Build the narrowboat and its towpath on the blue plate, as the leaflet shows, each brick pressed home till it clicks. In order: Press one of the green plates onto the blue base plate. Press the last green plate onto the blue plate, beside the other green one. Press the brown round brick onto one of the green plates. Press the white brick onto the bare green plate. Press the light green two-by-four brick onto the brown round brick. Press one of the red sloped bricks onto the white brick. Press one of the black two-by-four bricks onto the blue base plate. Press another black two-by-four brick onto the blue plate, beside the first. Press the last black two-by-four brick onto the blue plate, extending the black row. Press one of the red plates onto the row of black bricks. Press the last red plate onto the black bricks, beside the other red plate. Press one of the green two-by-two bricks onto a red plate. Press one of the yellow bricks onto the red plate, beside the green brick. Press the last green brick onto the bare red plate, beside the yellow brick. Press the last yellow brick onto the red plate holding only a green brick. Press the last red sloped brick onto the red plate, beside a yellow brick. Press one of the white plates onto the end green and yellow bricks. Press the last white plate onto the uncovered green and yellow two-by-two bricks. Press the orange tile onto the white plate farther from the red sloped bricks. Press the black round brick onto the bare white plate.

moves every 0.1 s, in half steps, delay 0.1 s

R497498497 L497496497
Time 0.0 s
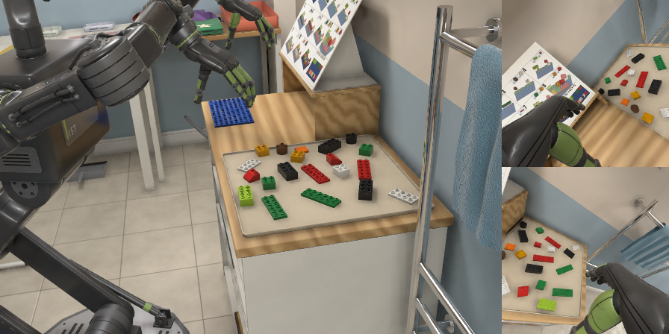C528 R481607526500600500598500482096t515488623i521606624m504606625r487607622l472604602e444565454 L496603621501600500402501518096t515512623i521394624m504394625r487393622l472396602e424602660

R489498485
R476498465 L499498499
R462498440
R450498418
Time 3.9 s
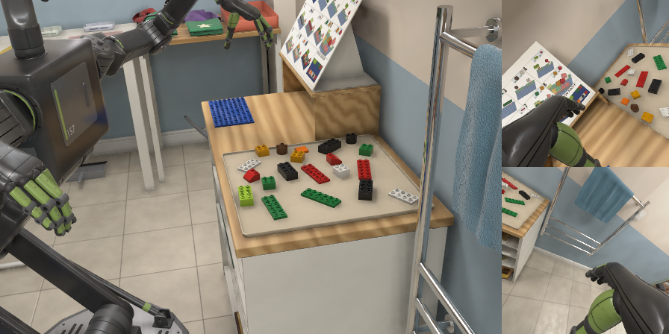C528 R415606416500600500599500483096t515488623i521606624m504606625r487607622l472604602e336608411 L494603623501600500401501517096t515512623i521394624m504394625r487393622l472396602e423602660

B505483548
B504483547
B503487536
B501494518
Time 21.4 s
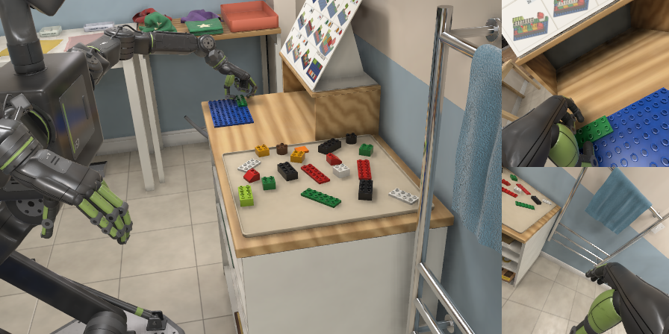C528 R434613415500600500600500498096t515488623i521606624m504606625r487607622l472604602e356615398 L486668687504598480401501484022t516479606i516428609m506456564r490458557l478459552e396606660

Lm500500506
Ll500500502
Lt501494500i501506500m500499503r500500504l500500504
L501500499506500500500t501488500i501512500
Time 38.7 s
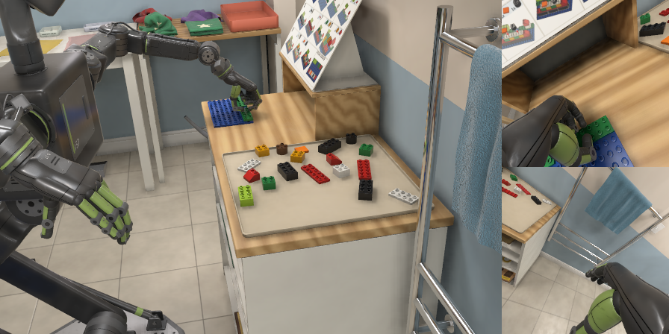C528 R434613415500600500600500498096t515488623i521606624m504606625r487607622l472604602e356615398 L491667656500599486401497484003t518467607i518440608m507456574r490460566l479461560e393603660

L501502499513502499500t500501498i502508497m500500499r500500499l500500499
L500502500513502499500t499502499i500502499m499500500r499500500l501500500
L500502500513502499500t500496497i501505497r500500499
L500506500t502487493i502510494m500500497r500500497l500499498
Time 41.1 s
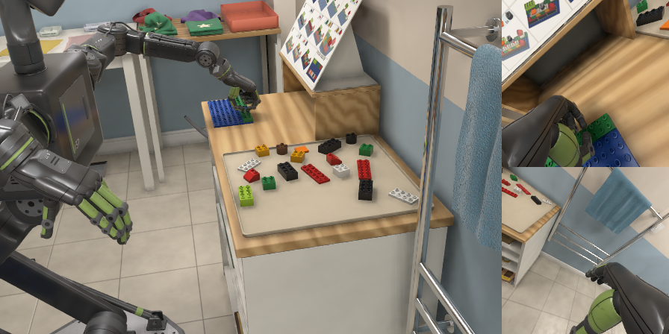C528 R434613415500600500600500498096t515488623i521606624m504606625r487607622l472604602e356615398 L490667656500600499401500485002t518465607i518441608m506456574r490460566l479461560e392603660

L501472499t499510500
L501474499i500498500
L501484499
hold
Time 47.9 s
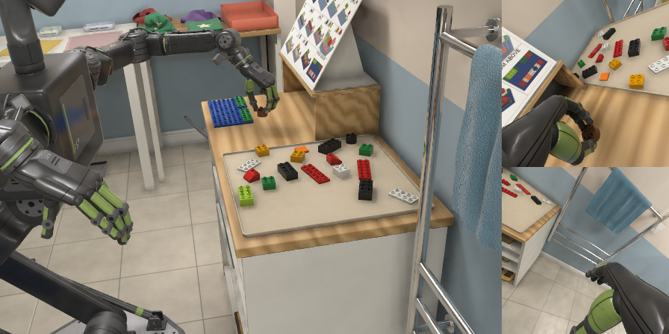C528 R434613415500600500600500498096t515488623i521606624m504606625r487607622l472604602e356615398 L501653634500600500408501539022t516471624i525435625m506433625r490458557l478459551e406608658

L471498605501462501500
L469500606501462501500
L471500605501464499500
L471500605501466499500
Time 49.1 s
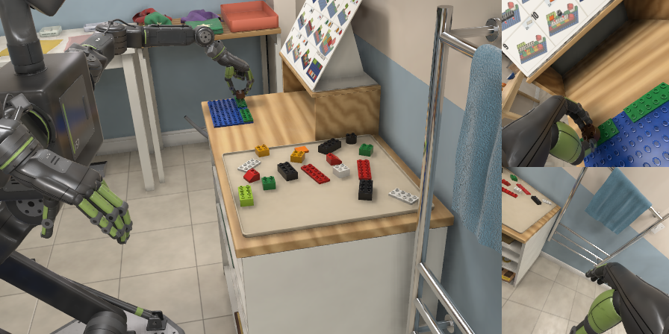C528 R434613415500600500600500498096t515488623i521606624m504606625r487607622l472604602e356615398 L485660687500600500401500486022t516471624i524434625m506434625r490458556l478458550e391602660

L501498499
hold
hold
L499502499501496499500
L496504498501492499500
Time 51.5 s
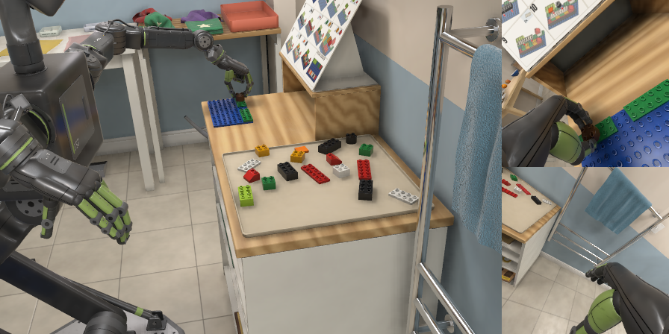C528 R433613415500600500600500498096t515488623i521606624m504606625r487607622l472604602e357615398 L485663688502600501402502482023t516471624i524434625m506434625r490457556l478458550e391602660

L501516499
L500522500
L500526500
L500524500
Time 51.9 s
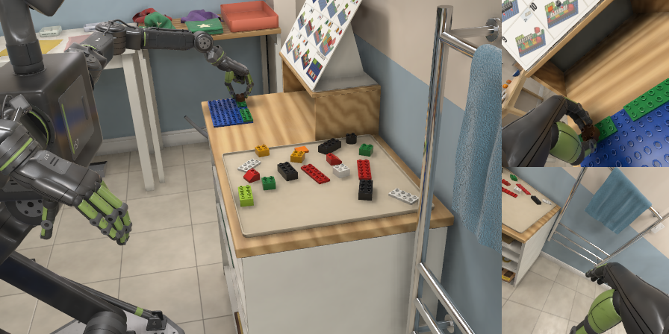C528 R433613415500600500600500498096t515488623i521606624m504606625r487607622l472604602e357615398 L485664688503600501402503482023t516472624i524434625m506434625r490457556l478458550e391602660

L500522500
L501514499
L501504499t505459480i497521492m499520491
L500502500
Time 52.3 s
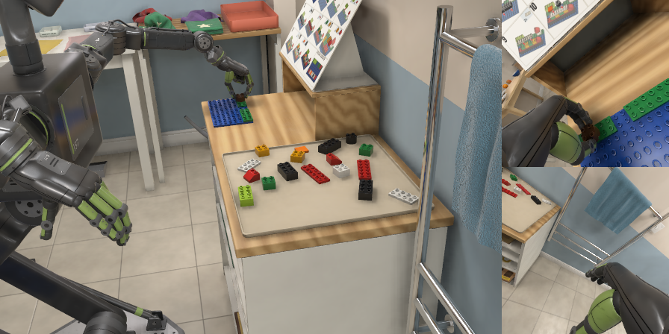C528 R434613415500600500600500498096t515488623i521606624m504606625r487607622l472604602e357615398 L485663688502600501402502482022t516471624i525434625m506434625r490457556l478458550e391602660

hold
hold
L501502499t503468487i496516495m500516494
Lt501489497i499506499m500506498
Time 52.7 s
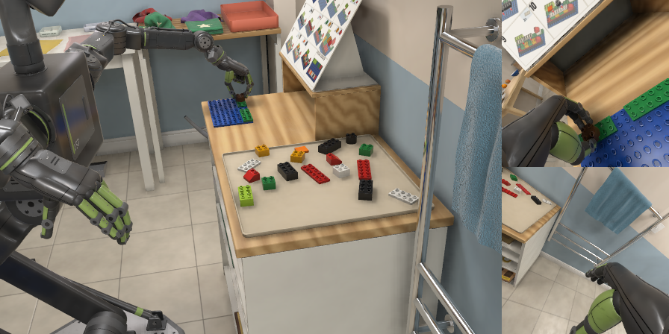C528 R434613415500600500600500498096t515488623i521606624m504606625r487607622l472604602e357615398 L485663688502600501402502482022t516471624i525434625m505434625r490457556l478458550e391602660

L501500499t500501500i500499500m500499500
L501494499t500503500i501497500m500497500
L501474499t500504500i500495500m500495500
L505450490t500513500i500488500m500488500r500502503l501502502
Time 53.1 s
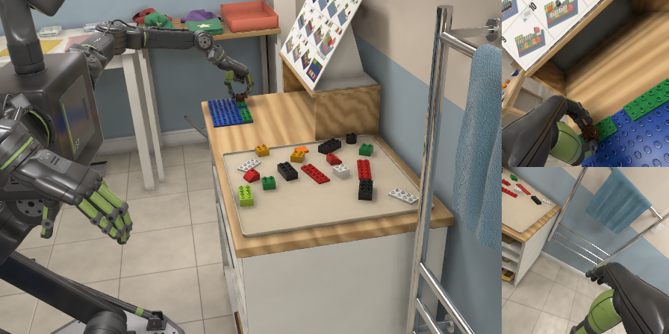C528 R434613415500600500600500498096t515488623i521606624m504606625r487607622l472604602e356615398 L485663688501600501402502482028t516474624i526431626m505431625r490457556l478458550e391602660

L515442462t500511500i499492500m501492500r500501503l500502505
L527448429499498501500t500506500r500502507l500501504
L534468407499496501500i499501500r500501505l500501505
L538488396i499501500m500501500r500500504
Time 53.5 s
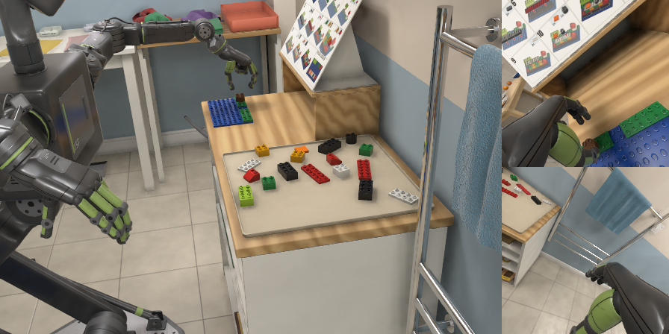C528 R433613415500600500600500498096t515488623i521606624m504606625r487607622l472604602e357615398 L489651678502600501402502481048t516485624i525422626m506422626r490459562l478460555e390601660

L541498393500496500500r500500502l501500504
L539500394r500500502l501500502
L538500393499496501500t499499500
L538500393500494503500
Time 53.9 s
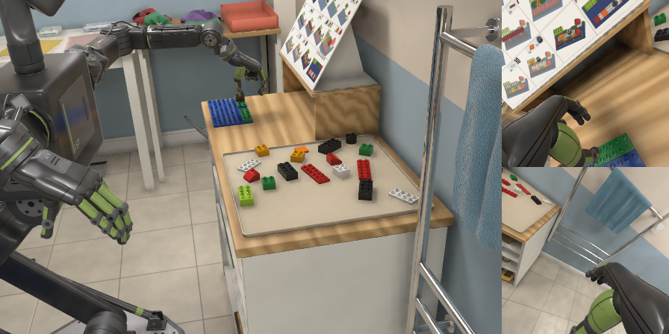C528 R434613415500600500600500498096t515488623i521606624m504606625r487607622l472604602e357615398 L496651656501600501402502478046t516484624i524423626m506423625r490459565l479461559e395604660

L539500394501494501500
L539500394500494500500e567528482
L538500396499494501500e575526475
L539500394500494500500r500501501e578526470
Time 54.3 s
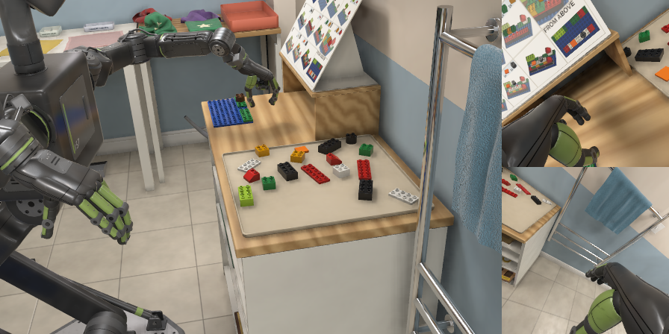C528 R434613415500600500600500498096t515488623i521606624m504606625r487607622l472604602e356615398 L506651630501600501404501473046t515484624i524423626m506423625r490459565l479461559e412611656

L539500394500494500500
L539500394500494500500
L542500397
L545500397500496500500
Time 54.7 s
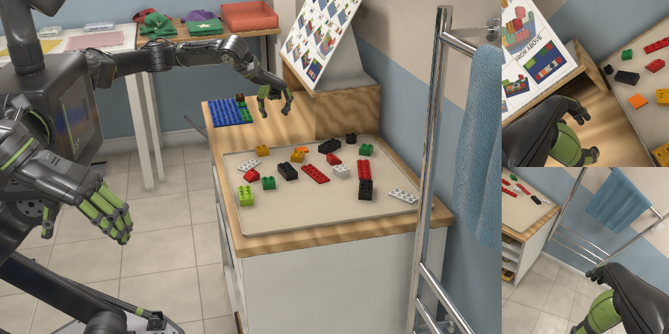C528 R434613415500600500600500498096t515488623i521606624m504606625r487607622l472604602e357615398 L513651610501600500405501469046t515484624i524423626m506423625r490460566l479461559e426616649

L547498400500494500500
L551500402500494500500e580506425
L553498403500494500500
L554498405500494500500
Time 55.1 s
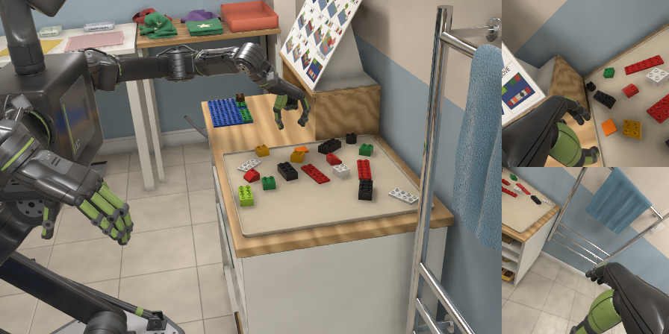C528 R434613415499600500600501498096t515488623i521606624m504606625r487607622l472604602e357615398 L524651589500600500406500465046t515484624i524423626m506423625r490460566l479461559e444619635

L558500407500496500500
L561498409500496500500
L562498411500496497500
L564500412500496497500
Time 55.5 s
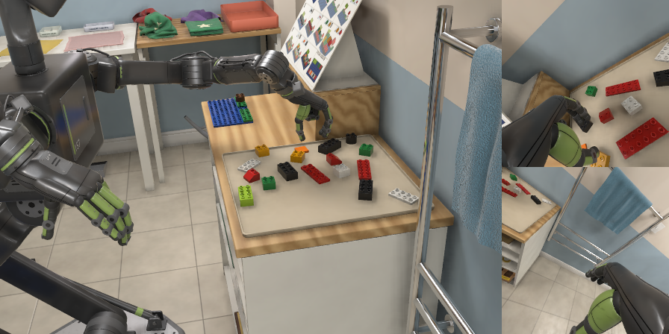C528 R434613415499600500600501498096t515488623i521606624m504606625r487607622l472604602e357615398 L536651568499600500408499462046t515484624i524423626m506423625r490460566l479461559e458619614

L562510419e534480391
L559518428500498497500
L539528454
L518536478
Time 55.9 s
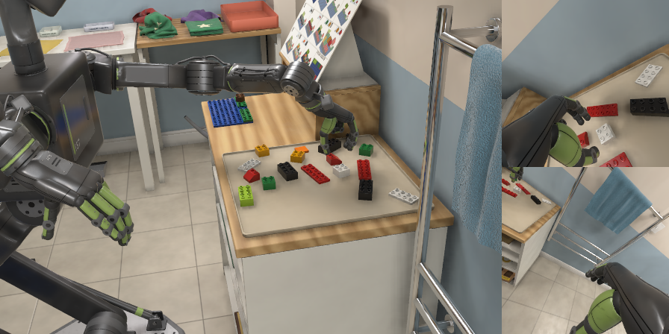C528 R434613415499600500600501498096t515488623i521606624m504606625r487607622l472604602e357615398 L549654551499600500408499460046t515484624i524423626m506423625r490460566l479461559e465615591

L506524497
L501508501
hold
hold
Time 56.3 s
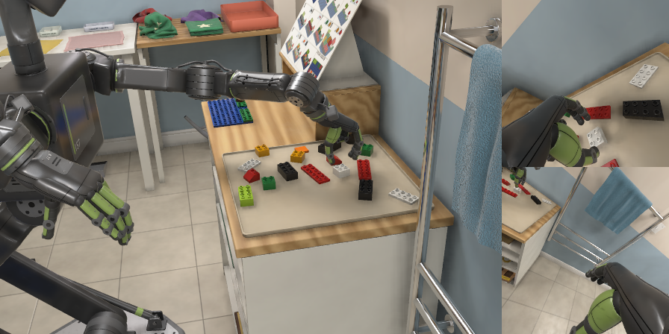C528 R434613415499600500600501498096t515488623i521606624m504606625r487607622l472604602e357615398 L551658550500600500408500460046t515484624i524423626m506423625r490460566l479461559e466616585

hold
hold
L498498504
hold
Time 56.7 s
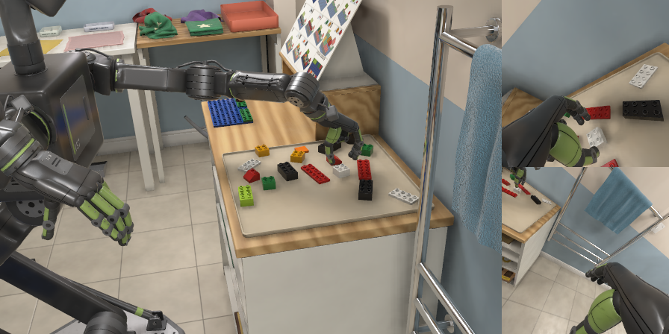C528 R434613415499600500600501498096t515488623i521606624m504606625r487607622l472604602e357615398 L551659549500600500408500460046t515484624i524423626m506423625r490460566l479461559e466616585

L497498503
hold
hold
hold
L496520504t500495500i500506500m500505500
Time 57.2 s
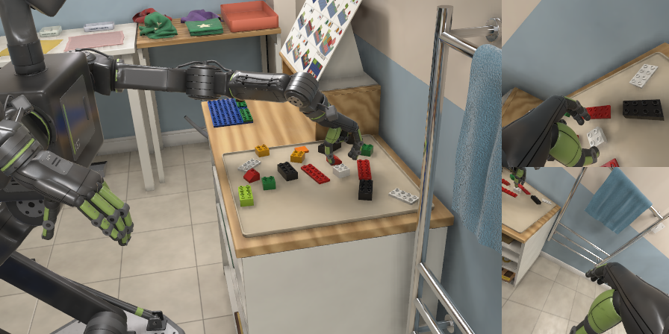C528 R434613415499600500600501498096t515488623i521606624m504606625r487607622l472604602e357615398 L551659550500600500408500460046t515484624i524423626m506423625r490460566l479461559e465617586

L496542504
L496538504i500506500m500505500
L497518503t500496500i500506500m500505500
L499504501t500496500i500506500m500505500
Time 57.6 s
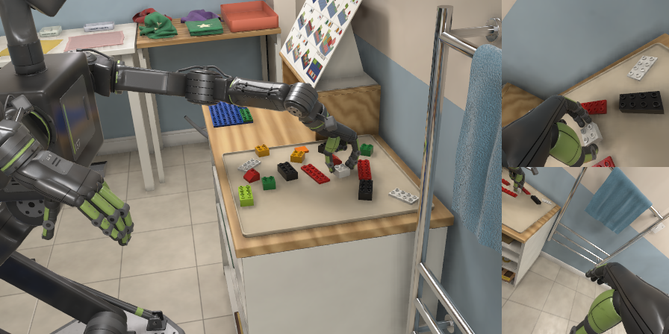C528 R434613415499600500600501498096t515488623i521606624m504606625r487607622l472604602e357615398 L550665550500600500408500460033t515478624i524431626m506429626r490460566l479461559e465620586

Lt500496500i500506500m500506500
L499498501499500501500t500501500i500501500m500506500
Lt501492498i499505498m500504498r500500499
Lt502475493i498512496m500510495r500500497l500499498
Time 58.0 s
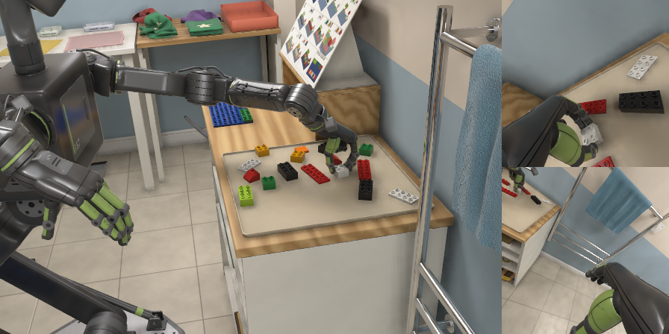C528 R434613415499600500600501498096t515488623i521606624m504606625r487607622l472604602e357615398 L550666550500600500408500460029t515478625i524434626m506434626r490460566l479461559e465620586

Lt504460484i497519493m499516492l500500497
Lt505458481i497521492m499518491r500500497l501500497
L499498501t505458481i497522492m499519491r500500497l501500498
L499496501t505459482r500500497l501499498
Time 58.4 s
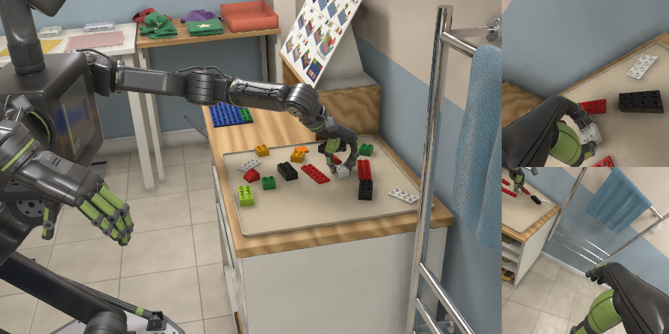C528 R434613415499600500600501498096t515488623i521606624m504606625r487607622l472604602e357615398 L550666550499600500408499460025t515475624i523435625m506434625r490460563l479461556e465620586

L499476501r500500497l500500498
L496454504r500500497l500500498
L480442526
L464442549500502500500r500499498l500499498e494482576
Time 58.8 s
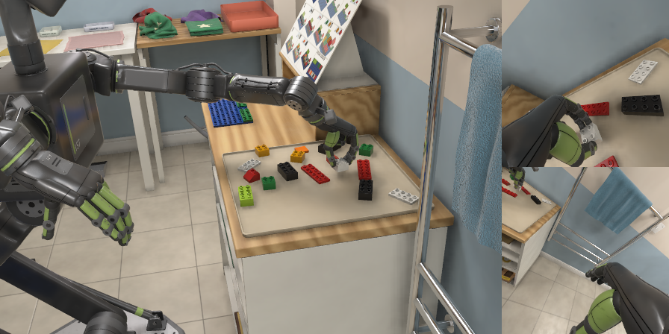C528 R434613415499600500600501498096t515488623i521606624m504606625r487607622l472604602e357615398 L549660551500600500408500460025t515475624i523435625m507434625r491460559l479460553e465619587

L449462568500504500500
L440484579499504501500
L436496585499506501500r499499499l500499499
L438500586500506503500
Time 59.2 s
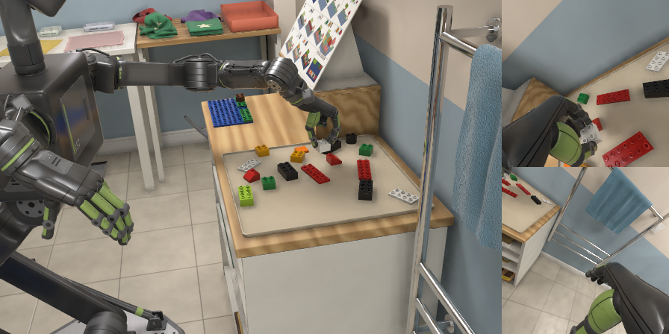C528 R434613415499600500600501498096t515488623i521606624m504606625r487607622l472604602e357615398 L539653565501600500407500462025t515475624i523435625m507434625r491459558l479459552e461618606

L438500586500506503500
L439500588499508501500r500499499
L442502591499508501500
L445500591500508503500
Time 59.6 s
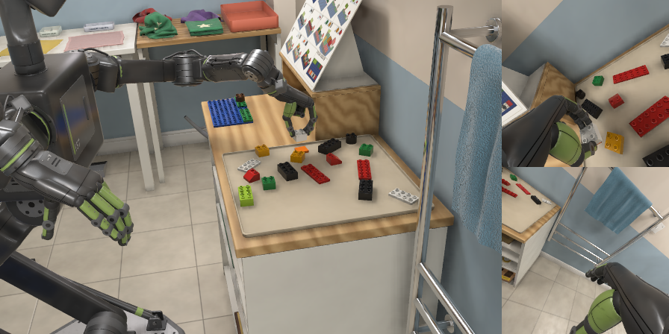C528 R434613415499600500600501498096t515488623i521606624m504606625r487607622l472604602e357615398 L526653583501600499406501467025t515475624i523435625m507434625r490458556l478459551e450621627

L446500589500508503500e427486577
L449500590500508500500e423478573
L449500592500506500500e419478565
L452500593499506501500
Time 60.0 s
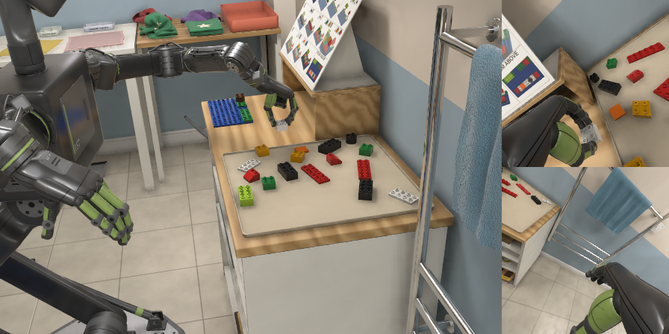C528 R434613415499600500600501498096t515488623i521606624m504606625r487607622l472604602e357615398 L514653603501600500404501473025t515475624i523435625m507434625r490458556l478459551e434618643

L454498593499508501500
L456498594499508501500
L456500594500506500500
L457500593500506500500
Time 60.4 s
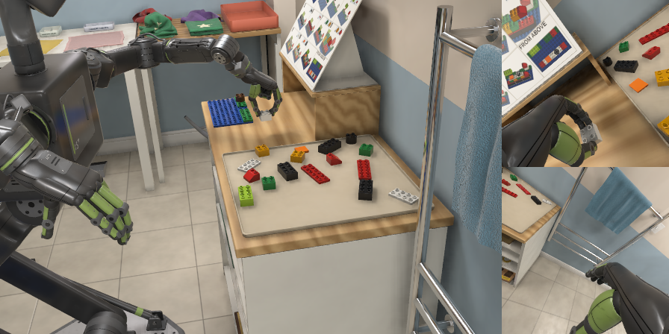C528 R434613415500600500600500498096t515488623i521606624m504606625r487607622l472604602e357615398 L504653623500600500402500478025t515475624i523435625m507434625r490458556l478459551e416613654

L457500593
L459502594497504500500
L460512590499504499500
L465524578500504500500
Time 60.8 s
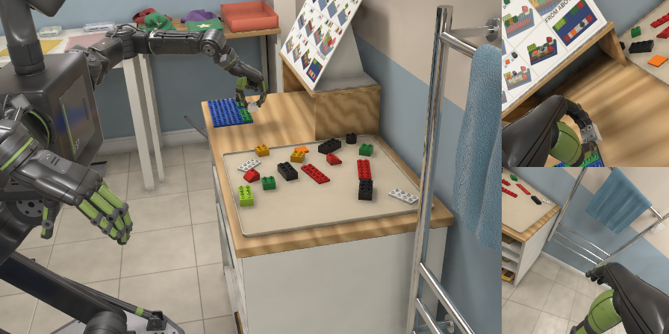C528 R434613415500600500600500498096t515488623i521606624m504606625r487607622l472604602e357615398 L495653643501600499402500482025t515475624i523435625m507434625r490458556l478459551e399606659

L478532550
L492532524
L498522507
hold
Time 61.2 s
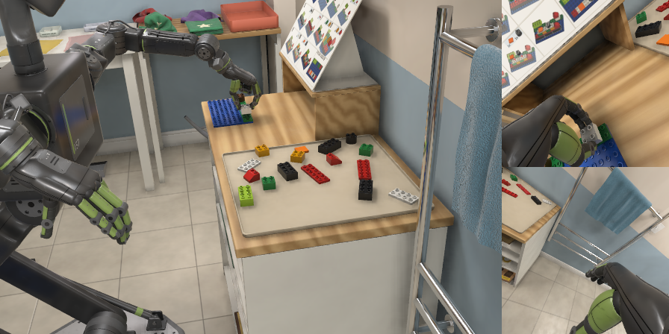C528 R434613415500600500600500498096t515488623i521606624m504606625r487607622l472604602e357615398 L491660652500600499401500483025t515475624i523435625m507434625r490458556l478459551e392602660

hold
hold
L501500499
hold
L504502496
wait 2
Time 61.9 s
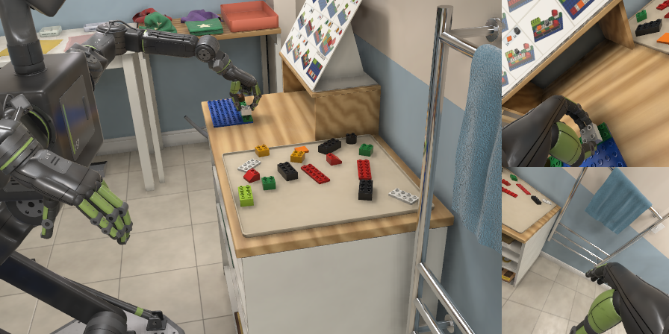C528 R434613415500600500600500498096t515488623i521606624m504606625r487607622l472604602e357615398 L491661652500600499401500483025t515475624i523435625m507434625r490458556l478459551e392602660

hold
L501502501501500499500
L500506503502498496500
L500510506
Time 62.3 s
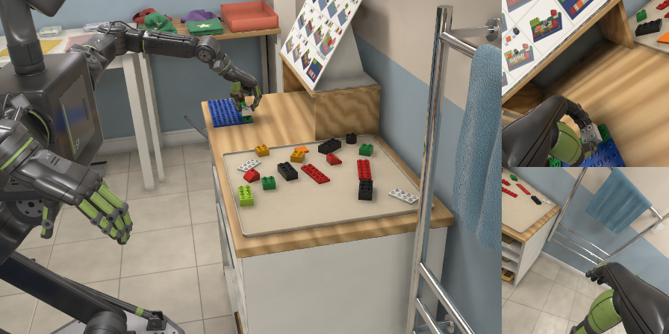C528 R434613415500600500600500498096t515488623i521606624m504606625r487607622l472604602e357615398 L491661652501600500401501483025t515475624i523435625m507434625r490458556l478459551e392602660

L503510506500500500500
L504508504
L504504502
L501504501
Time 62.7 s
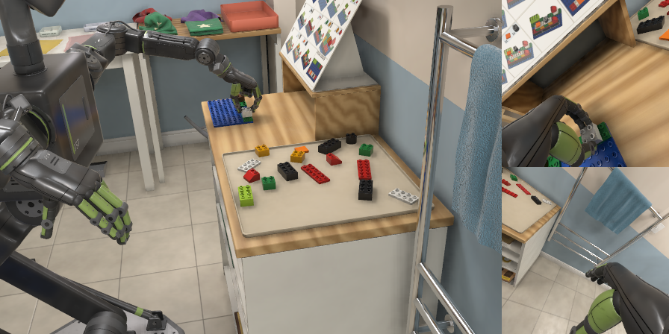C528 R433613415500600500600500498096t515488623i521606624m504606625r487607622l472604602e357615398 L491662653502600500402502483025t515475624i523435625m507434625r490458556l478459551e392602660

L497504500
L497506497
L500506494
L504506496
L506508497
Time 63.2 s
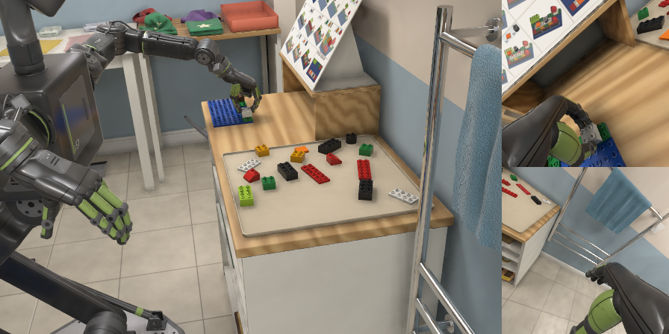C528 R434613415500600500600500498096t515488623i521606624m504606625r487607622l472604602e357615398 L491663653502600500402502482025t514475624i523435625m507434625r490458556l478459551e392602660

L503512500
L501518501
L500522503
L500524500
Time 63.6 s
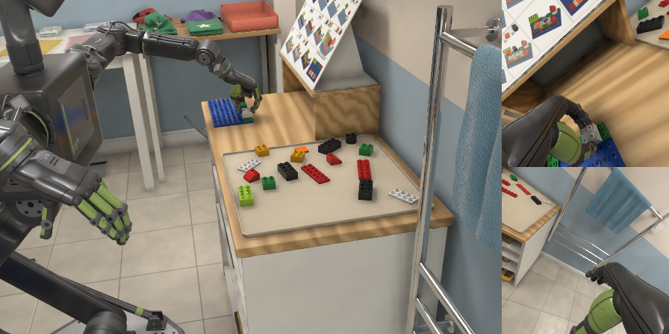C528 R433613415500600500600500498096t515488623i521606624m504606625r487607622l472604602e357615398 L491663652502600500402502482025t514475624i523435625m507434625r490458556l478459551e392603660

L500524500
hold
L500514500
L500504500
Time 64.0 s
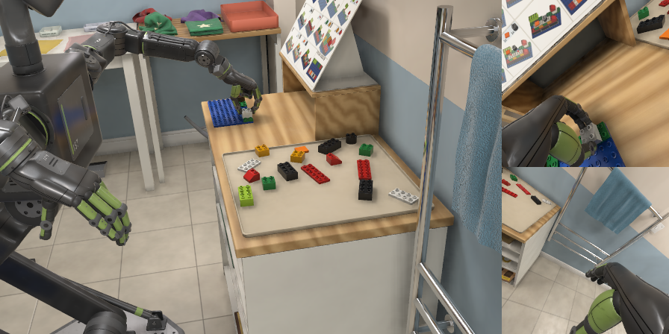C528 R433613415500600500600500498096t515488623i521606624m504606625r487607622l472604602e357615398 L491664653503600500402503482025t514475624i523435625m507434625r490458556l478459551e392603660

L500504500
L500504500
hold
hold
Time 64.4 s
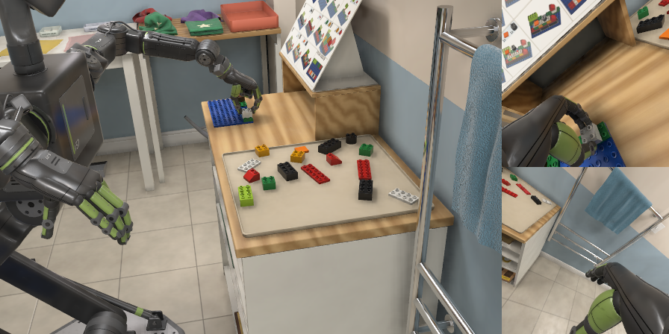C528 R434613415500600500600500498096t515488623i521606624m504606625r487607622l472604602e357615398 L491663653502600500402502482025t514475624i523435625m507434625r490458556l478459551e392603660

L500502500t504468488i498517494m499515494r500499500
Lt501489497i500506498m500505498
L500500500t500501500i500499500m500499500r500501500
L500494500t500503500i500497500m500497500r500501500
L500474497t500504500i499495500m500496500
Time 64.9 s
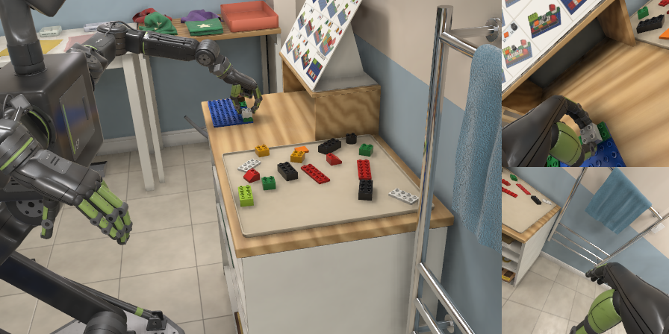C528 R434613415500600500600500498096t515488623i521606624m504606625r487607622l472604602e357615398 L491663653502600500402502482028t514476624i523434625m507433625r490458556l478459551e392602660

L503454489t500510500i500488500m500488500r500500503l500500503
L502452458t501507500i501491500m500492500r500501504l500501503
L499460422t501503500r500501507l501502506
L499478401500502500500l500502504
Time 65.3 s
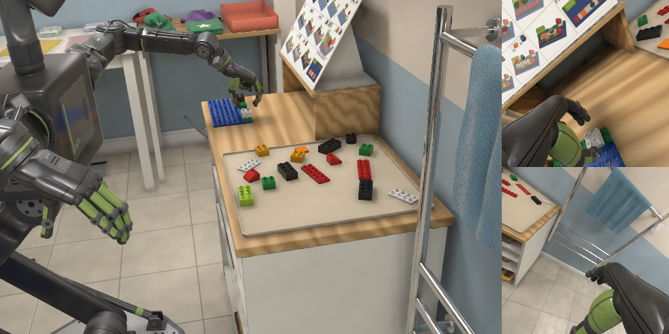C528 R434613415500600500600500498096t515488623i521606624m504606625r487607622l472604602e357615398 L491656649502600500402502482046t515485624i523423625m507423625r490459559l478459553e392602660

L499492392r500500504l500500503
L499498392500502503500l500500502
L498500391500502503500r500500502
L498500391e557530489
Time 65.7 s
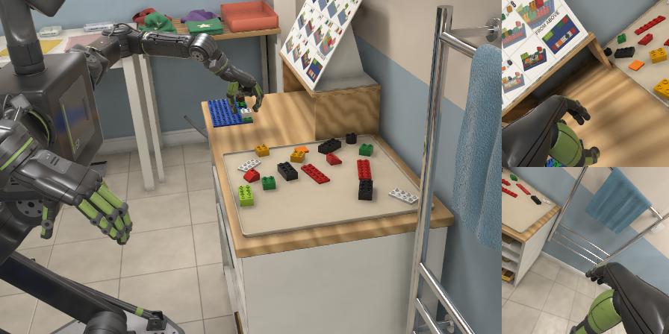C528 R434613415500600500600500498096t515488623i521606624m504606625r487607622l472604602e357615398 L490653627502600500401502483047t515484624i524422625m507423625r490460565l478460558e398606659

L499500392500504500500l500500501e569526481
L499500392e573534474
L498502391501504501500e581538467
L497502392
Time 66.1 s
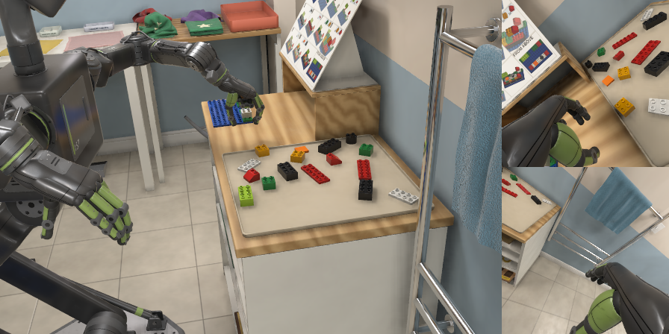C528 R434613415499600500600500498096t515488623i521606624m504606625r487607622l472604602e357615398 L490653604502600500401502485047t515484624i524422625m507423625r490460566l478461559e412613656

L498500394
L498500394500504503500
L497500392
L498500394500502500500
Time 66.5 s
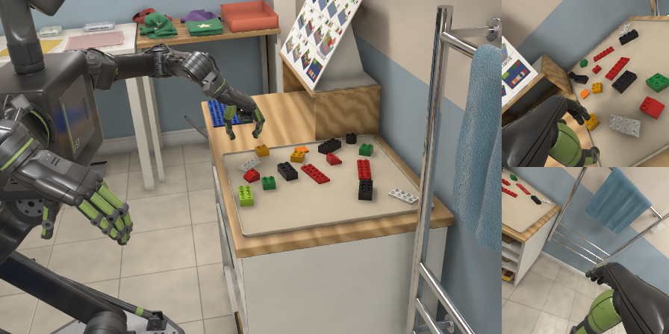C528 R434613415500600500600500498096t515488623i521606624m504606625r487607622l472604602e356614398 L489653580501600500401501487047t515484624i524422625m507423625r490460566l478461560e431620645

L498500394500502500500e579516417
L498500394
L498500394500502500500
L495500394500504500500e561494404
